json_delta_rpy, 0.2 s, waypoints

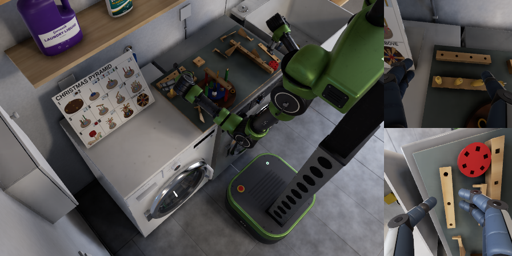R 482 -366 920, 0 0 -100, 14 99 0, 38, tips 0 -29 146, 12 27 147, -12 26 147. L 670 229 974, 71 0 -71, 0 -100 0, 120, tips 0 69 146, 12 -68 147, -12 -68 146. Base. Camera -123 863 2198, 37 -36 -86, -68 -73 1

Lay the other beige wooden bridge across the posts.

{"right": {"position": {"x": 0.1, "y": -0.4, "z": -2.1}, "rotation": {"roll": -0.2, "pitch": 0.0, "yaw": 0.2}, "thumb": {"thumb_x": 0.0, "thumb_y": -0.2, "thumb_z": -0.8}, "index": {"index_x": 0.0, "index_y": -0.4, "index_z": -0.4}, "middle": {"middle_x": 0.0, "middle_y": -0.2, "middle_z": -0.4}}, "left": {"position": {"x": 0.3, "y": -0.1, "z": -0.2}, "thumb": {"thumb_x": 0.0, "thumb_y": -0.6, "thumb_z": -0.4}, "index": {"index_x": 0.0, "index_y": 0.3, "index_z": 0.0}, "middle": {"middle_x": 0.0, "middle_y": 0.2, "middle_z": 0.3}}}
